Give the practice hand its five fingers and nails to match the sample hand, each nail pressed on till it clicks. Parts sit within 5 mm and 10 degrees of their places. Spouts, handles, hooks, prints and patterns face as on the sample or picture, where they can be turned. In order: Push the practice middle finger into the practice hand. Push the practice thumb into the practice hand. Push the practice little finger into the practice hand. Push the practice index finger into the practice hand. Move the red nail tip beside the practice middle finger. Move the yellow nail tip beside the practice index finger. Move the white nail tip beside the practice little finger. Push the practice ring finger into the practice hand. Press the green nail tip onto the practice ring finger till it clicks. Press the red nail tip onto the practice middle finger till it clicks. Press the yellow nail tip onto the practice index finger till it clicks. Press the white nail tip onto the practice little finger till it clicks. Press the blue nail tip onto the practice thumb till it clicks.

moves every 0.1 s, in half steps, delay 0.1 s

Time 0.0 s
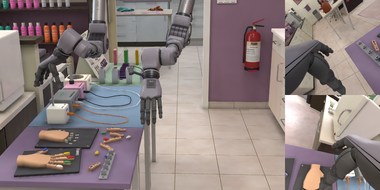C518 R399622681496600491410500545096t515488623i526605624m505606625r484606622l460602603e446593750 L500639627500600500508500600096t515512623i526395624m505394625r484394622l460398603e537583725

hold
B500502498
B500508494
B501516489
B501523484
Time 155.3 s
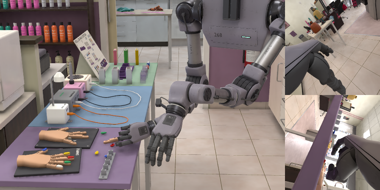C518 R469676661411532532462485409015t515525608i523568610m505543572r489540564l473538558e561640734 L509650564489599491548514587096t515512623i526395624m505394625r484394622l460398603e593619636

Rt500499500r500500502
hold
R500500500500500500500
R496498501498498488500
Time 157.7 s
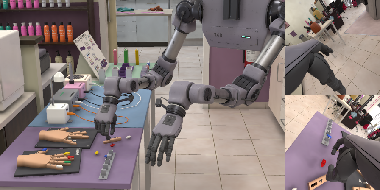C518 R461675663500600499463499407016t515525608i523569610m505543574r489540566l473538559e521632749 L509650564489599491548514587096t515512623i526395624m505394625r484394622l460398603e593619636

R505500503500546500500t500502499i500498499
R507502502500560500500t501504499i500496498m500500498r500501498l500500498
R507502502500570500500t500501500i500498500m500501500r500501500l500499500
R506500500500576500500t500498501i500500501m500500501r500500501l500500501
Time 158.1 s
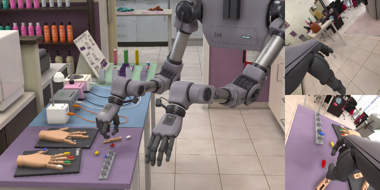C518 R462675664500600499428499430010t516528608i522564609m505544573r489541565l473538558e532637743 L509650564489599491548514587096t515512623i526395624m505394625r484394622l460398603e593619636

R506500500501578502500t500501500i500498500m500499500r500499500l500500501
R506500500503576501500t500500501i500499500m500500501r500499500
R506500500502576499500t500501500
R506500500500578500500t500503499i500497499m500500499r500500499l500500499
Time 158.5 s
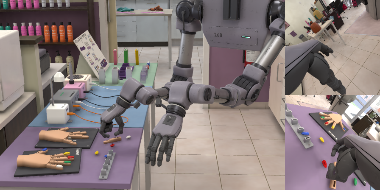C518 R464675664500600499402500481010t516528609i522563609m505543574r489540566l473538560e543640728 L509650564489599491548514587096t515512623i526395624m505394625r484394622l460398603e593619636

R508500499501578502500t500502500i500500501m500500499r500500501l500500501
R508502499503576501500t500501500i500501500m500499500l500500501
R508506499502568499500m500500501
R504512499502556499500
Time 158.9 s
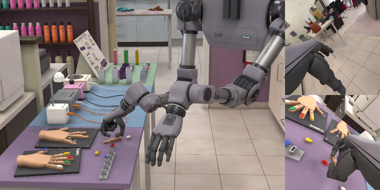C518 R465675664499600499406499535008t516530608i522563609m505543574r489540566l473538560e546639714 L509650564489599491548514587096t515512623i526395624m505394625r484394622l460398603e593619636

R502522499502538499500l500500499
R502528499502522499500
R503518501500510500500
hold
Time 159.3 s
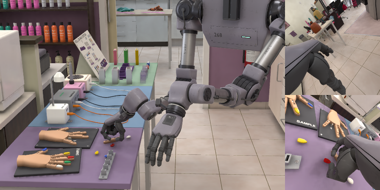C518 R466680664499600500415499553009t516530608i522564609m505543574r489540566l473538559e544638709 L509650564489599491548514587096t515512623i526395624m505394625r484394622l460398603e593619636

hold
hold
R495510497502500499500
R491520497
R492522496
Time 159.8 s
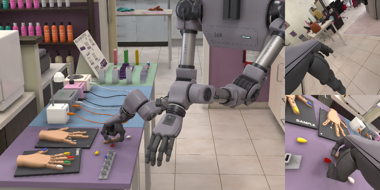C518 R465681664499600500416499554009t516530608i522564609m505543574r489540566l473538559e543638709 L509650564489599491548514587096t515512623i526395624m505394625r484394622l460398603e593619636

R495518497500498500500
R500512500
R500504500
hold
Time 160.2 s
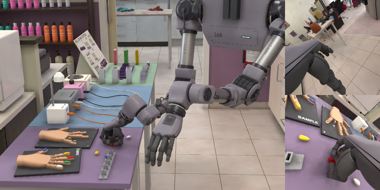C518 R464685663499600501415499553009t516530608i522564609m505543574r489540566l473538559e543638709 L509650564489599491548514587096t515512623i526395624m505394625r484394622l460398603e593619636

hold
hold
hold
R498498501
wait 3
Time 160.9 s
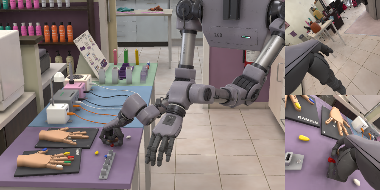C518 R464684663499600500415499553009t516530608i522564609m505543574r489540566l473538559e543638709 L509650564489599491548514587096t515512623i526395624m505394625r484394622l460398603e593619636

Rt500503500i500497500
Rt500505500i500496500
Ri500496500
Rt500503500i500495500
Rt500502500i500495500
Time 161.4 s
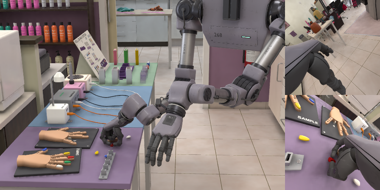C518 R464684663499600500415499553001t516534608i522559609m505543574r489540566l473538559e543638709 L509650564489599491548514587096t515512623i526395624m505394625r484394622l460398603e593619636

Rt500502500i500495500
Rt500500499i500499499m500500499r500500499
Rt501503498i500497498m500500497r500500497l500500498
hold
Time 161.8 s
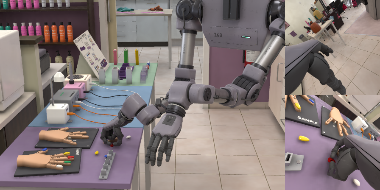C518 R464684663499600500415499553001t515534608i522557609m505543573r489540565l473538559e543638709 L509650564489599491548514587096t515512623i526395624m505394625r484394622l460398603e593619636

Rt501505498i500496498m500500497r500500497l500500497
Rm500500497r500500497
Rm500500497r500500497l500500498
Rm500500497r500500497l500500498
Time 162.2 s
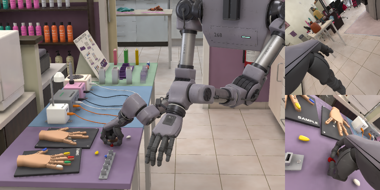C518 R464684663499600500415499553001t516534608i522557609m505543569r489540561l473538556e543638709 L509650564489599491548514587096t515512623i526395624m505394625r484394622l460398603e593619636

R500496500
R500486500m500500497r500501498l500501498
R500484494
R500490485
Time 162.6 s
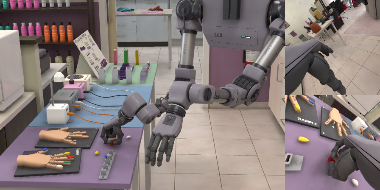C518 R464682663499600500415499553001t515534608i522557609m505543566r488541559l473538553e543638708 L509650564489599491548514587096t515512623i526395624m505394625r484394622l460398603e593619636

R500502485m500501498r500501499l500501499
R499512492
R499514498
R500510500
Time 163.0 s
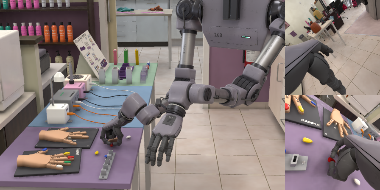C518 R464684661499600501415499553001t515534608i522557609m505544564r488541558l472539552e542637707 L509650564489599491548514587096t515512623i526395624m505394625r484394622l460398603e593619636

R499506498
hold
R500502500
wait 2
Rt500502499i500498499
Rt501500500i500499500
Rt500499500i500501500
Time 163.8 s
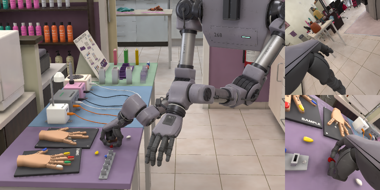C518 R464684661499600500415499553001t515534608i522557609m505544564r488541558l472539552e542637707 L509650564489599491548514587096t515512623i526395624m505394625r484394622l460398603e593619636

Rt500499500
Rt500498500i500502500
Rt500498500i500502500
Rt500496500i500504500
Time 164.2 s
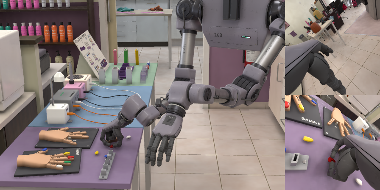C518 R464685661499600500415499553004t515532608i522558609m505544564r488541558l472539552e542637707 L509650564489599491548514587096t515512623i526395624m505394625r484394622l460398603e593619636

Rt500498500i500504500m500499505r500499504l500499503
Rm500500506r500499505l500499504
Rm500500506r500499506l500499505
Rm500500505r500500504l500499504
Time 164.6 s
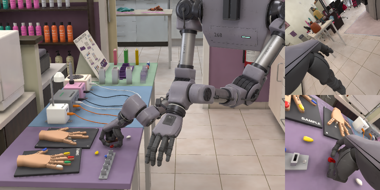C518 R464685661499600500415499553008t515530608i522562609m505544569r489540562l473538556e542637707 L509650564489599491548514587096t515512623i526395624m505394625r484394622l460398603e593619636

Rm500500504r500500503
Rm500500503
Rl500500501
hold
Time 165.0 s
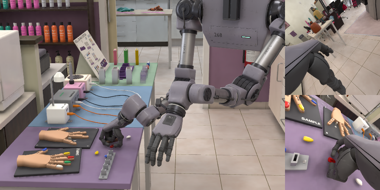C518 R464685661499600500415499553008t515530608i522563609m505544574r489540566l473537559e542637707 L509650564489599491548514587096t515512623i526395624m505394625r484394622l460398603e593619636

R500488500t500496500i500504500
R500470500500498500500t500494500i501506500
R498460501496486501500
R499460503488468502500
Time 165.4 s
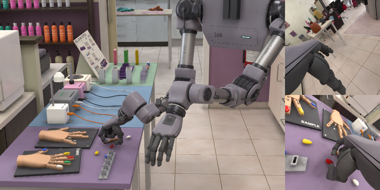C518 R464679660499600499413499549016t515525608i523568609m505544574r489540566l473538560e543638708 L509650564489599491548514587096t515512623i526395624m505394625r484394622l460398603e593619636

R497470505482450502500
R495484506479436500500
R495494504477428499500
R495498504473428496500
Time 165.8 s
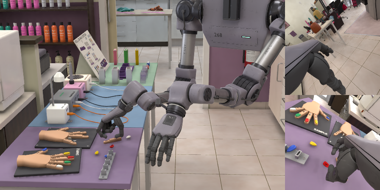C518 R463675661502599484400503506017t515524608i523569609m505544574r489540566l473538560e543640725 L509650564489599491548513587096t515512623i526395624m505394625r484394622l460398603e593619636

R495500504474428491500
R492500502475424487500
R492502502478426484500
R494502502481426481500
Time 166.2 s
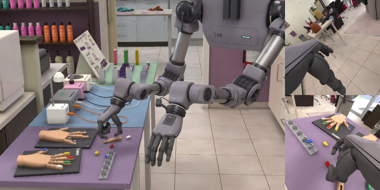C518 R463675661523594474413508451017t515524608i523569609m505544574r489540566l473538560e526635748 L509650564489599491548514587096t515512623i526395624m505394625r484394622l460398603e593619636

R496504501485432480500
R494508500488442481500
R494516500491456484500
R496526501494472489500
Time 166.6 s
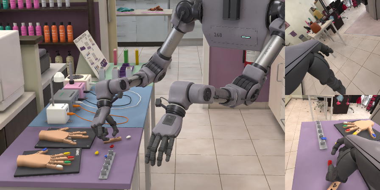C518 R463677661545587481444511418017t515524608i523569609m505544574r489540566l473538560e510627751 L509650564489599491548514587096t515512623i526395624m505394625r484394622l460398603e593619636

R498524501498486492500
R500512500
R500504500500500500500
hold
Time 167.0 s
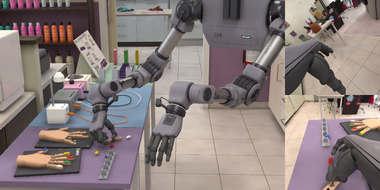C518 R463680661549586483449512415017t515524608i523569609m505544574r489540566l473538560e508627748 L509650564489599491548514587096t515512623i526395624m505394625r484394622l460398603e593619636

hold
R501510496500498500500
R502520493
R502522493
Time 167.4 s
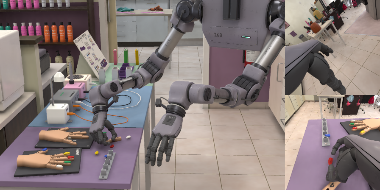C518 R463682660549586483450512414017t515524608i523569609m505544574r489540566l473538560e509627746 L509650564489599491548514587096t515512623i526395624m505394625r484394622l460398603e593619636

R501520497
hold
hold
R500500500
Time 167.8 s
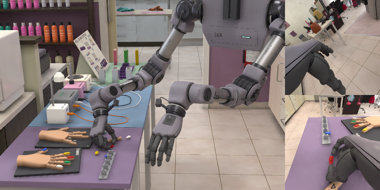C518 R463685660549586483450512414017t515524608i523569609m505544574r489540566l473538560e510628745 L509650564489599491548514587096t515512623i526395624m505394625r484394622l460398603e593619636

hold
Rt500502500i500499500
Rt500505500i499495500
hold
Ri499495500
Ri499495500
Rt500497500i500499500
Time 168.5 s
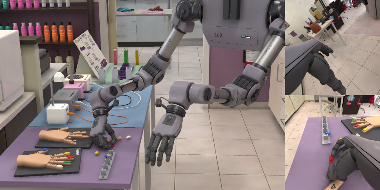C518 R463685660549586483450512414010t515528608i522564610m505544574r489540566l473538560e510628745 L509650564489599491548514587096t515512623i526395624m505394625r484394622l460398603e593619636

Rt501500499i500498499m500500498r500500499l500500499
Rt501503498i500498498m500500497r500500497l500500497
Rt501505499i500496498m500500497
Rt500504499m500500497r500500497l500500497
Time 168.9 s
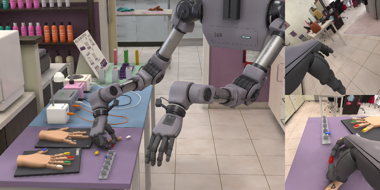C518 R463685660549586483450512414010t516527608i522562609m505544572r489540564l473538558e510628745 L509650564489599491548514587096t515512623i526395624m505394625r484394622l460398603e593619636

Ri500496499m500500497r500500497l500500498
Rt500502499i500497499m500500497l500500498
Rr500501498l500501499
R500498500
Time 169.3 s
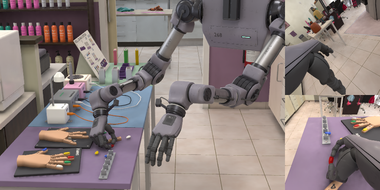C518 R463685660549586483450512414010t516527608i522562609m505544568r489540560l473538555e510628745 L509650564489599491548514587096t515512623i526395624m505394625r484394622l460398603e593619636

R500488500r500501500
R500478500500498500500
R498472501501498502500
R498466501502498506500
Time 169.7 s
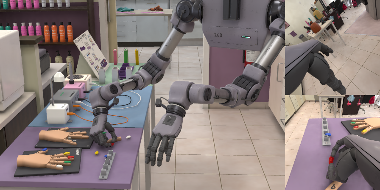C518 R463681660548586484451512414010t516527608i522562609m505544568r488542560l473538555e509627746 L509650564489599491548514587096t515512623i526395624m505394625r484394622l460398603e593619636

R500468500504496513500
R502472499509494520500
R506476500512490530500
R506480500516488543500
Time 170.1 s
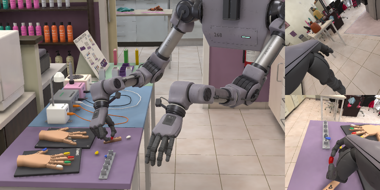C518 R463675660538592489452510413010t516527608i522562609m505544568r488542560l473538555e511628748 L509650564489599491548514587096t515512623i526395624m505394625r484394622l460398603e593619636

R506486500518484557500
R506494500518482563500t500503499
R508498499518484563500t500504499i499496499
R508498499514486558500m500500499r500500499l500501499
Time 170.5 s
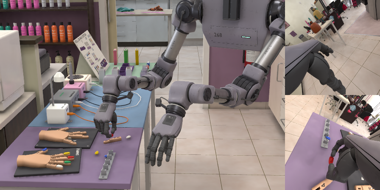C518 R463672661497600504460503408010t515527608i522562609m505544568r488542560l473538555e527636742 L509650564489599491548514587096t515512623i526395624m505394625r484394622l460398603e593619636

R506500500510490545500t501505498i500495498m500500498r500500498
R503500501507494529500l500501498
R500500500505496515500t501505499
Rt501504499i500497499
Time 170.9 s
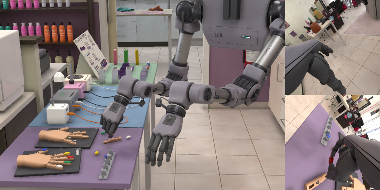C518 R463672661468594510466498406010t515527608i522562610m505544566r488542558l472540553e538639739 L509650564489599491548513587096t515512623i526395624m505394625r484394622l460398603e593619636

Rm500500501r500500501l500499501
hold
Rm500500502r500500502l500499502
hold
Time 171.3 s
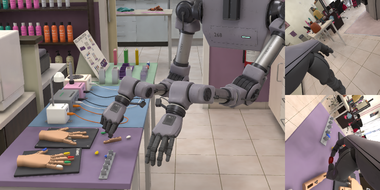C518 R463672661467594510467499406010t516527609i522562610m505544567r488542559l473539554e538639738 L509650564489599491548514587096t515512623i526395624m505394625r484394622l460398603e593619636

R500502500501502508500
R502506499504502520500
R506510500508504533500
R506514500511506547500
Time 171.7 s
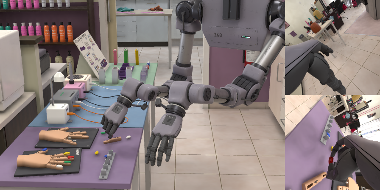C518 R462673662455588514465497406010t516527609i522562610m505544568r488542560l473538555e546640736 L509650564489599491548514587096t515512623i526395624m505394625r484394622l460398603e593619636

R506514500513506555500
R506514500513506553500i499496498
R506514498511508549500t500505499m500500499r500500499l500500499
R506514498509508549500t500505498i499495497m500500498l500501499
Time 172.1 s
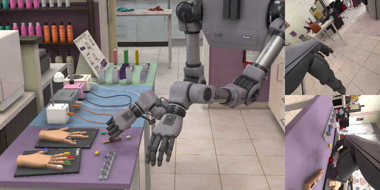C518 R462675662426563525462492408010t515527609i522562610m505544568r488542560l473538554e559640733 L509650564489599491548514587096t515512623i526395624m505394625r484394622l460398603e593619636

R506514498509506548500r500500498l500501498
R504516499508504544500m500500498
R502516499505504536500t501506498r500501498
R502516499504504526500
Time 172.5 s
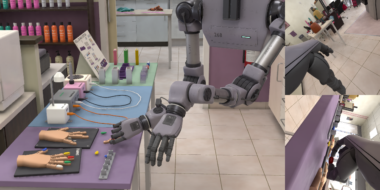C518 R463677662412535532461485409010t515527609i522562610m505544565r488542558l472539553e556640734 L509650564489599491548514587096t515512623i526395624m505394625r484394622l460398603e593619636

R499516498502502514500
R499516498500500506500
R498516501t501504499i499496499r500499501
R501512502m500500501r500499502l500500501
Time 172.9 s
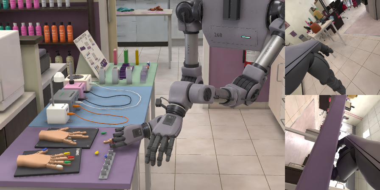C518 R463680662410528533462483409010t515527609i522562610m505544565r488542557l472539553e554640733 L509650564489599491548514587096t515512623i526395624m505394625r484394622l460398603e593619636

Rm500500502
R500500500r500500502l500499502
Ri500497498m500500502
hold
R502500499
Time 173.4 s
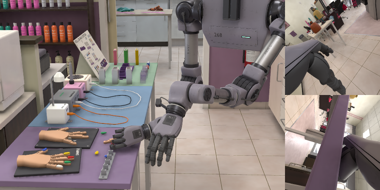C518 R463681662410528533462483409010t515527609i522561610m505544567r488542560l473539555e554640733 L509650564489599491548514587096t515512623i526395624m505394625r484394622l460398603e593619636

R504502499
R504504501
hold
R502500499
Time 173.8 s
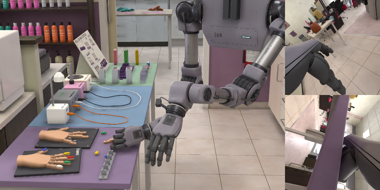C518 R464682662410529533462483409010t515527609i522561610m505544568r488542560l473538555e554640733 L509650564489599491548514587096t515512623i526395624m505394625r484394622l460398603e593619636

hold
hold
R502502499
R504504501
hold
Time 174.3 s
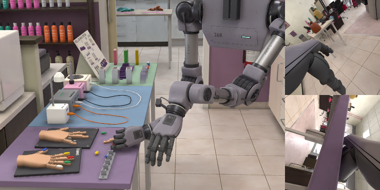C518 R464682661410528533462483409010t515527609i522561610m505544568r488542560l473538555e554640733 L509650564489599491548514587096t515512623i526395624m505394625r484394622l460398603e593619636

R502502499
hold
hold
hold
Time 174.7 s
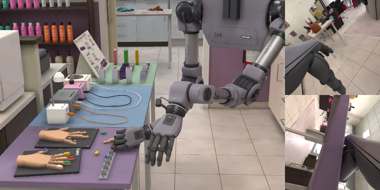C518 R465682661410528533462483409010t515527609i522561610m505544568r488542560l473538555e555640733 L509650564489599491548514587096t515512623i526395624m505394625r484394622l460398603e593619636

hold
R504502501
R506502500
R508502499
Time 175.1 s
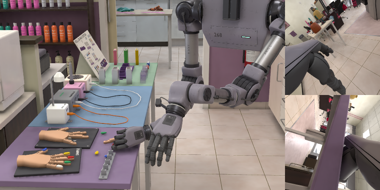C518 R465682661410529533462483409010t515527609i522562610m505544568r488542560l473538555e555640733 L509650564489599491548514587096t515512623i526395624m505394625r484394622l460398603e593619636

hold
R502500499
hold
hold
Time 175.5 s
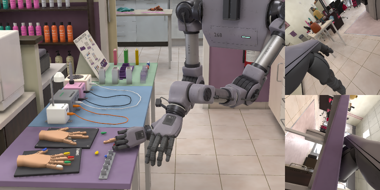C518 R466682661410529533462483409010t515527609i522562610m505544568r488542560l473538555e556640733 L509650564489599491548514587096t515512623i526395624m505394625r484394622l460398603e593619636

R502500499
R506500500
R506500500
R506502500
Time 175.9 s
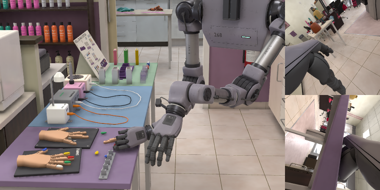C518 R467682661410529533462483409010t515527609i522562610m505544568r488542560l473538555e556640733 L509650564489599491548514587096t515512623i526395624m505394625r484394622l460398603e593619636

hold
hold
hold
R502500499t501502499i500498499
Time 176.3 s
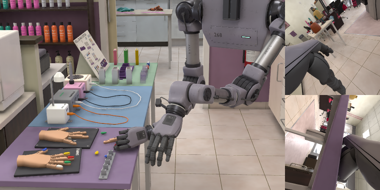C518 R467682661410528533462483409010t515527609i522562610m505544568r488542560l473538555e556640733 L509650564489599491548514587096t515512623i526395624m505394625r484394622l460398603e593619636

R504500499t501500500i500499500
R506500498t500499500i500501500
hold
Rt500498500i500502500
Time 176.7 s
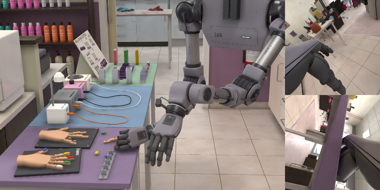C518 R468682661410529533462483409011t515527609i522562610m505544568r488542560l473538555e557640732 L509650564489599491548514587096t515512623i526395624m505394625r484394622l460398603e593619636

Rt500498500i500502500
Rt500494500i500506500
Rt501494500i501508500m500500503r500499503l500499502
Rt501494500m500500505r500499504l500499504
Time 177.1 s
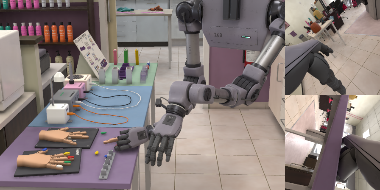C518 R468682661410528533462483409019t514522609i523568610m505544569r488541561l473538555e557640732 L509650564489599491548514587096t515512623i526395624m505394625r484394622l460398603e593619636

R501500502i500502500m500500505r500499504
Rt501499500r500499503
R506498500i500499500l500500501
R512494498t502501500m500500501l500500501
